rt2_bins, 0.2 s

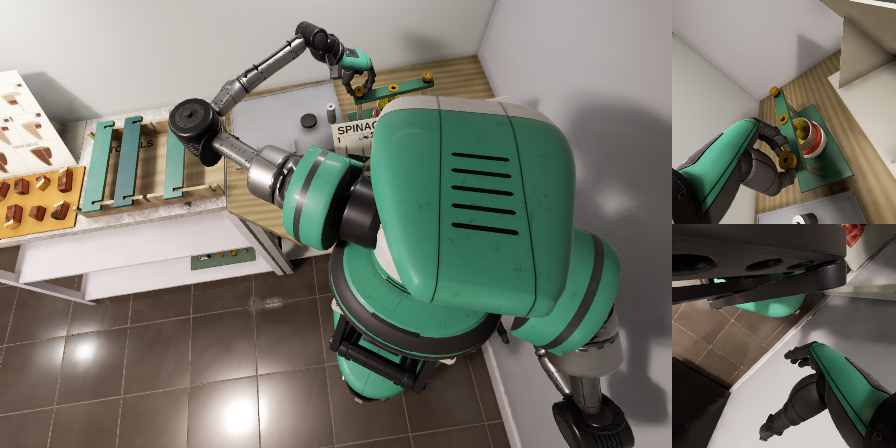R 36 -255 785, -67 -58 -46, 40 23 -89, 96, tips 15 -12 123, 21 106 124, 4 106 125, -13 107 122, -28 104 102. L 445 325 1039, 1 0 -100, -73 69 0, 22, tips 15 -29 124, 24 -66 125, 6 -66 125, -10 -43 56, -22 -42 51. Base. Camera -212 14 1778, 33 24 -91, 43 -90 -8

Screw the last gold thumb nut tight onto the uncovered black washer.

0 128 128 128 128 128 128 0 128 128 128 128 128 128 128 128 128 128 128 128 128 128 128 128 128 128 127 129 58 236 128 128 128 128 128 128 128 128 128 128 128 128 128 128 128 128 128 128
